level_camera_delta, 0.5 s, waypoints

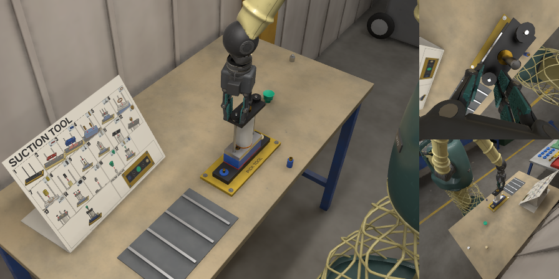R 78 818 960, 0 100 0, 95 0 -32, 33. Base. Camera 1058, 0 69 72, 100 -1 0

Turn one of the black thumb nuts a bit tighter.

R512426515500464500503 B500500500
